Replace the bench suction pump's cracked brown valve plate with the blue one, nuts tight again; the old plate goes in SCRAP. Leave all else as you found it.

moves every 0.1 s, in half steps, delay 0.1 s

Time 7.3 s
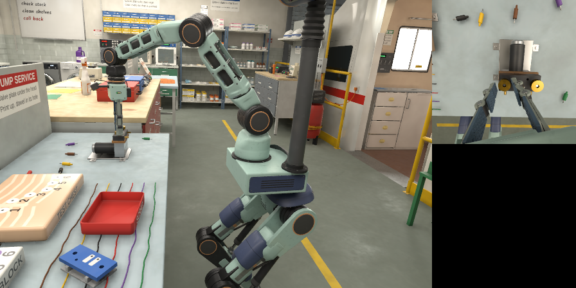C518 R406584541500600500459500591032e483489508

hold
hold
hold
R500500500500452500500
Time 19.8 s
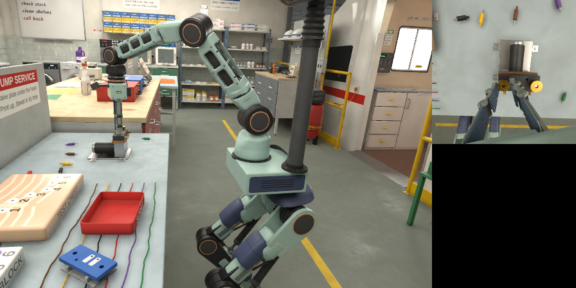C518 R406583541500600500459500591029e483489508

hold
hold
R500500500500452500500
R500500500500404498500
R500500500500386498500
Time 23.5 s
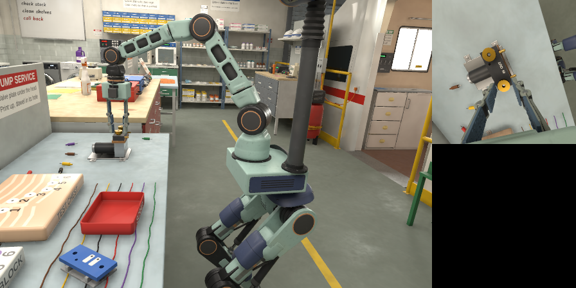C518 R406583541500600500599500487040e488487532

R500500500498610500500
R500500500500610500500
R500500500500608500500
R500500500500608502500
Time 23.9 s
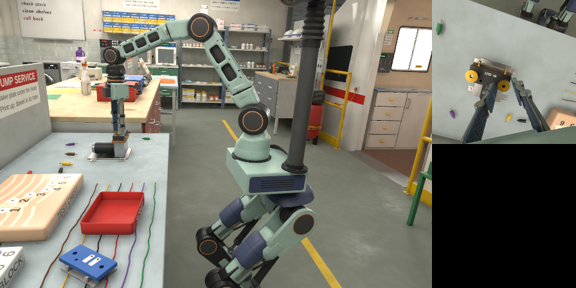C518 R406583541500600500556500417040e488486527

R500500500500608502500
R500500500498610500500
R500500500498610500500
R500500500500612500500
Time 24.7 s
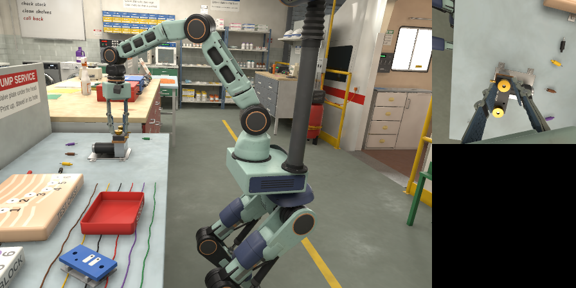C518 R406583541500600500412499453040e486486518

R500502498500602500484
R500500500500564500500
hold
R500500500500502500500
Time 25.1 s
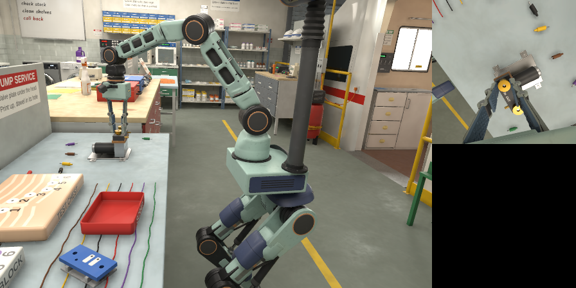C518 R406583541500600500401500510029e485487514

hold
hold
R500500500500454500494
R500500500500406500500
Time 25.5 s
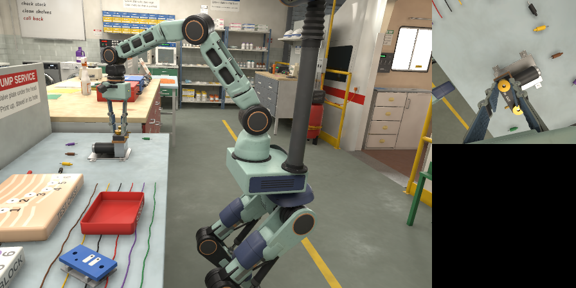C518 R406583541500600500400500505029e485487514

R500500500500392500500
R500500500502392500500
R500500500502390498500
R500500500502388498500
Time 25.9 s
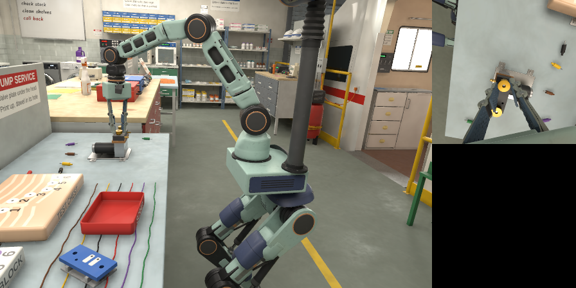C518 R406583541499600500428500430029e486486518

R500500500500390498500
R500500500500390498500
R500500500502390500500
R500500500502390500500
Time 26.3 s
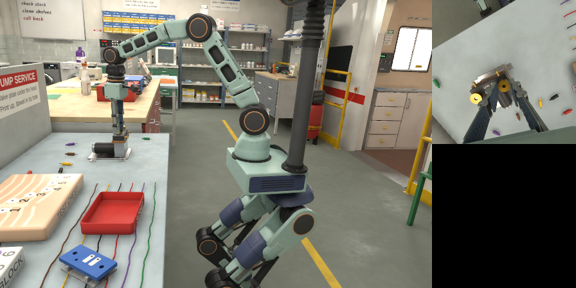C518 R406583541500600500504500400029e487486523

R500500498502392498500
R500500498502390498500
R500500498500388500500
R500500498500388500500
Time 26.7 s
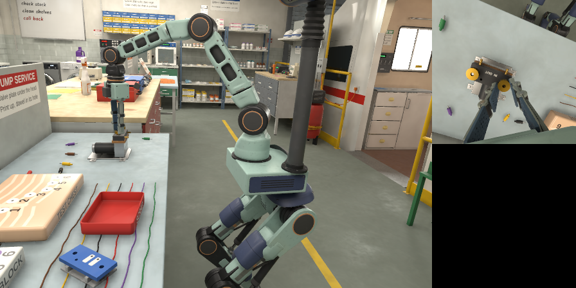C518 R406583541500600500577500436029e488486527

R500500498500390500500
R500500498500390500500
R500500498502390500500
R500500498502390500500
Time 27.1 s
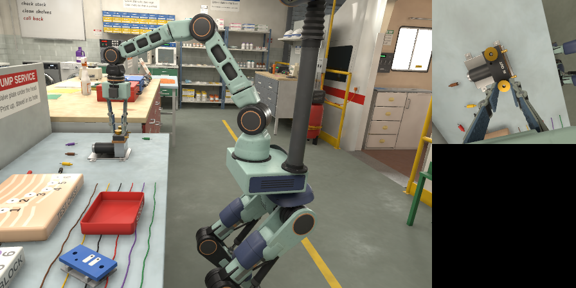C518 R406583541500600500600500503029e488487532

R500500498500390500500
R500500500500398500500
R500498500500438500500
R500494500500480500500
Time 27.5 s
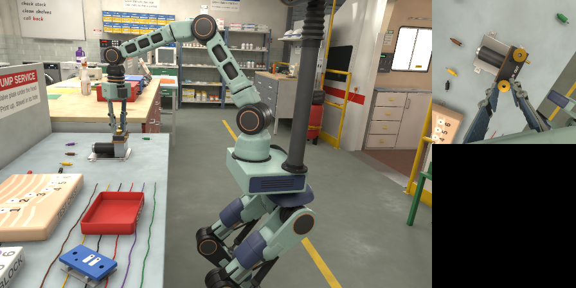C518 R406583541500600500566500576029e489487536

R500494500500496500500
hold
R500500500
hold
R500498500
R500486500
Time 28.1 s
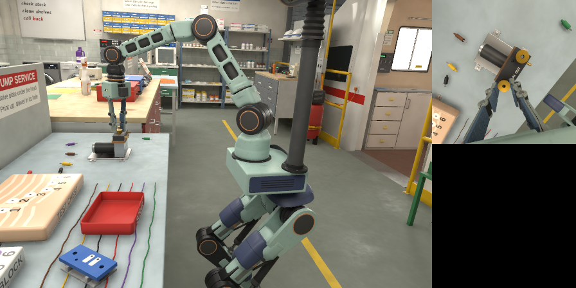C518 R406582541500600500558500581029e490487537

R502472498500502500500
R515466494500514500500
R528470490500532500500
R543484486498562500500
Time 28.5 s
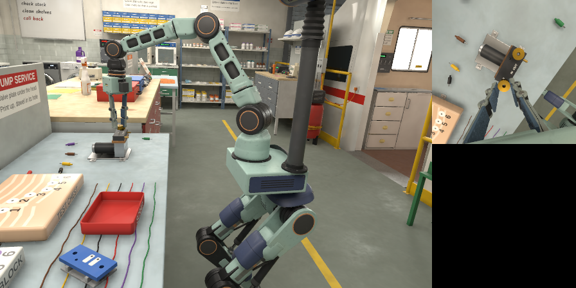C518 R408577540500600500564500577029e492485536

R549500483498586500500
R549514483498596498500
R545520485498598498500
R541526486498600500500
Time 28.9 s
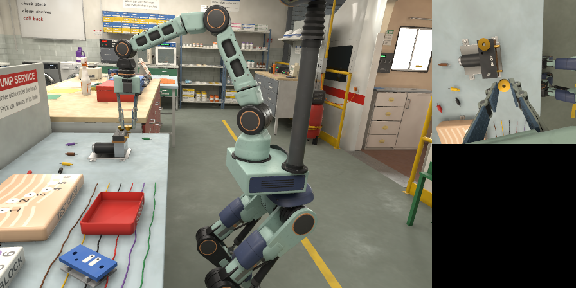C518 R418577537500600500597500522029e500480530

R538530488500600500500
R536536489498600498500
R530540491498598500500
R526542492498598500500
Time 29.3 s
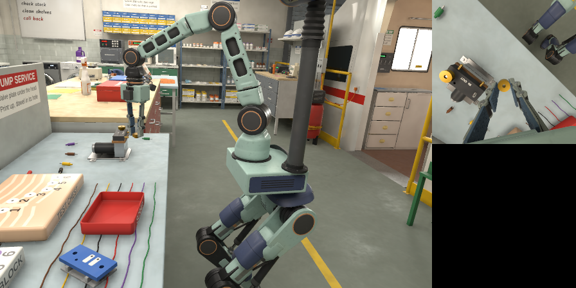C518 R426585534500600500586500449029e504477525

R524544492500600500500
R519548495500600500500
R515550496498594500500
R511558498498580500500
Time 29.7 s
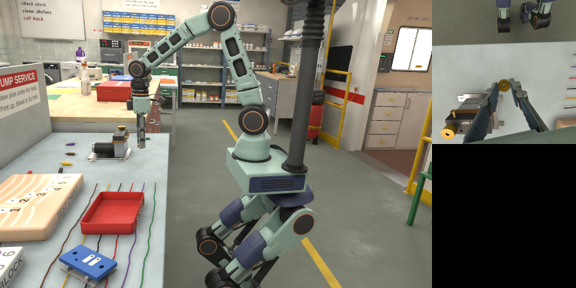C518 R431594533500600500536500407029e504477522

R507564497500562500500
R504554499500536500500
R502536500e482510509
R500516500
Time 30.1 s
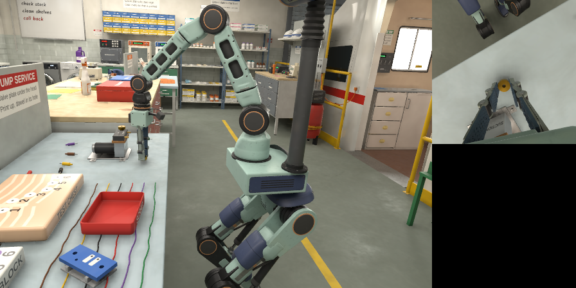C518 R433607532500600500490500401029e498480522

R500504500
R500500500
hold
R500500500500500500521
hold
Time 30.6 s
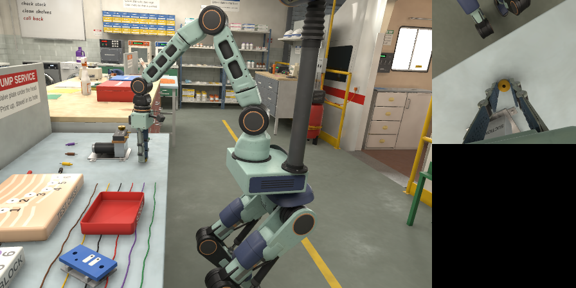C518 R432609532500600500490500400029e497480523

hold
hold
hold
hold
R500486500
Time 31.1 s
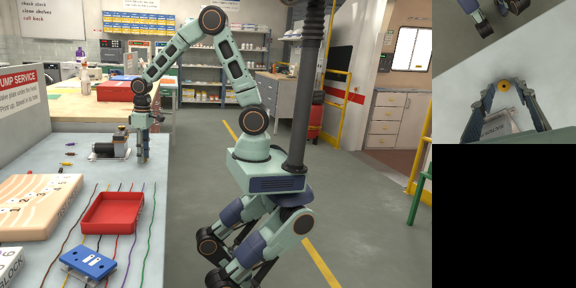C518 R432609532500600500490500401050e497480523

R500466500500504500500
R497438504500530500500
R493418509500560500500
R486418512500586500500
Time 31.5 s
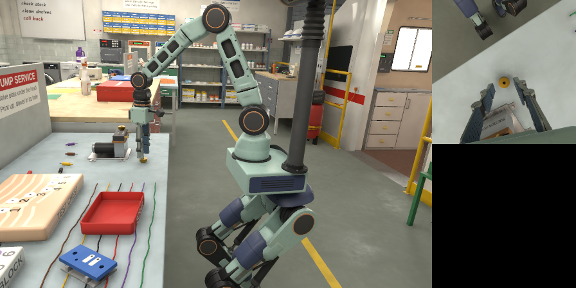C518 R432601532500600500481500402050e501478522

R481430517498602500500
R476440523498608500500
R473444528498608500500
R469450532500610500500
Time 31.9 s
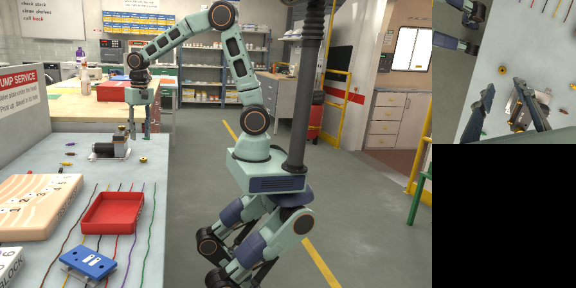C518 R428585536500600500420500440050e505477519

R462454536500610500500
R460460538500610502500
R457468542500608502500
R455474543500610502500
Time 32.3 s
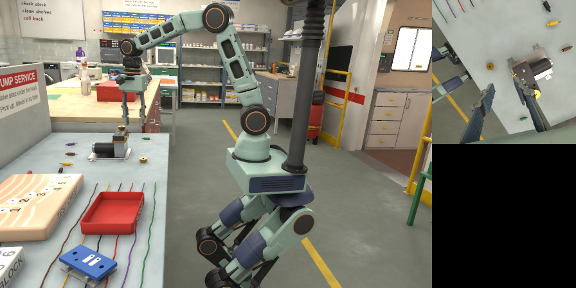C518 R420574544500600500402500519050e500479518

R452482547500610500500
R449492551500608500500
R447504550500600502500
R459520540500570502500e455534517
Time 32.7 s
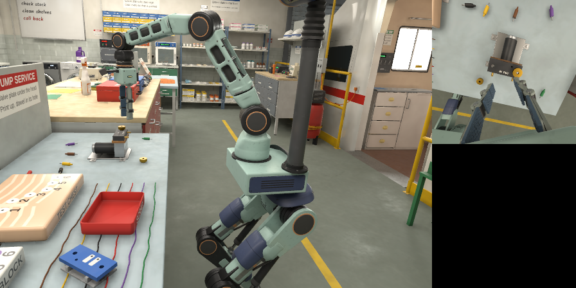C518 R410570554501600500448500585050e488485519

R473530528500538502500
R485524516502516502500
hold
hold
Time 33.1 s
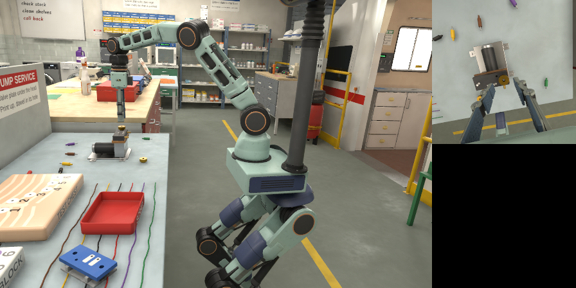C518 R403575561500600500481500598050e480492522

hold
R500520498
R500540498
R500542498
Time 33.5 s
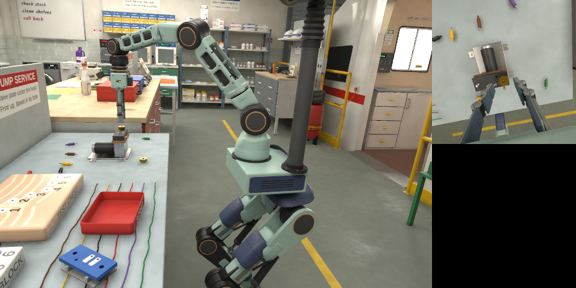C518 R403576560500600500481499598050e480491521

R500532500
R500516500
hold
hold
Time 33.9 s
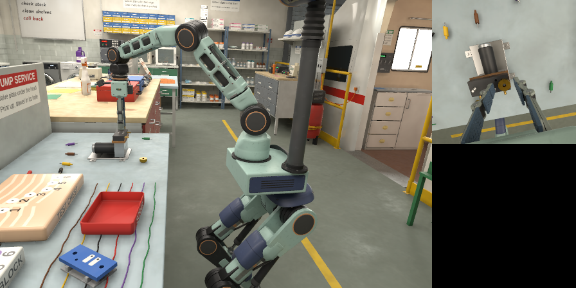C518 R403583560500600500481500598050e478493521

R500498500500500500465
R500500500
hold
hold
